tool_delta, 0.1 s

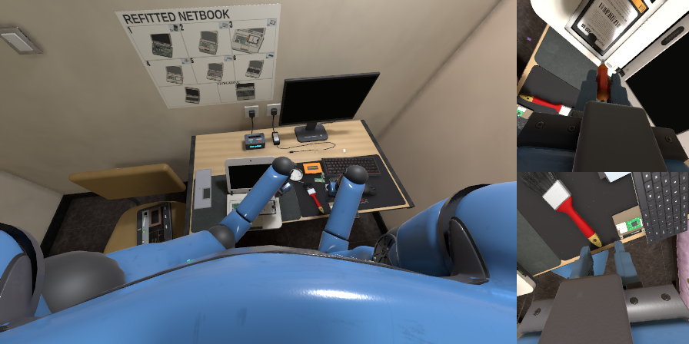R 336 759 289, -1 100 -1, 99 1 -10, 32. L 85 748 320, 0 100 0, -60 0 80, 20. Base. Head -5 60. Camera 1614, 0 87 50, 100 0 0

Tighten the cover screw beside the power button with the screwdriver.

R500500500 L500500502500500500481 B500500500
